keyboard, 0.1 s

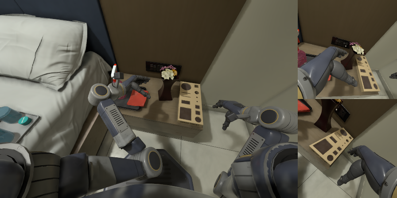R 351 488 241, 0 100 0, 0 0 100, 96, tips 15 -12 123, 21 106 124, 4 106 125, -13 107 122, -28 104 102. L -5 412 365, 85 52 3, 4 0 -100, 96, tips 15 12 123, 21 -106 124, 4 -106 125, -13 -107 122, -28 -104 102. Base. Head 0 54. Camera 651, 0 81 58, 100 0 0

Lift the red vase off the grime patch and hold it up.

L> a1 r1 w1 l1
